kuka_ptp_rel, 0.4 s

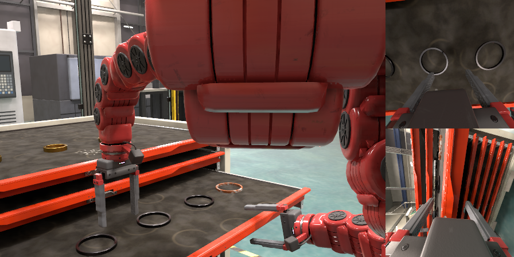R joints 58 -6 20 28 110 -15 12, 450 -381 -13, 98 0 -21, -21 0 -98, 80. L joints -60 38 25 -7 -18 -25 17, 624 -80 65, 0 0 -100, 0 -100 0, 80. Torso joints 601. Camera -8 376 380, 65 -74 -15, -75 -66 -1

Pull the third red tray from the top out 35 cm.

R: PTP_REL {A1 17.24, A2 -0.47, A3 2.50, A4 1.03, A5 6.43, A6 -4.21, A7 -3.69}
L: PTP_REL {A1 0.08, A2 -0.05, A3 -0.08, A4 0.03, A5 0.15, A6 -0.03, A7 -0.01}
